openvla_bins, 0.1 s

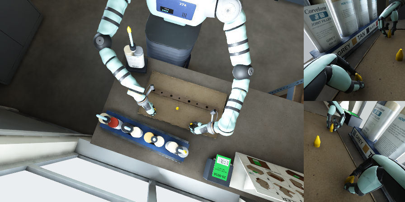R 13 52 1046, 28 10 96, 34 92 -20, 6, tips 13 25 105, 13 50 105, 5 36 62. L 232 137 1028, -29 -20 94, 80 -59 12, 5, tips 13 -26 105, 13 -51 106, 5 -36 62. Base. Camera 1061, 0 -21 -98

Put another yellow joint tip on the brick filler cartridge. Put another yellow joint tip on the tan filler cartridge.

128 127 124 128 128 128 0 128 130 127 129 126 127 128 128 128 128 128 124 128 128 128 0 128 124 127 128 131 127 128 128 126 128 128 128
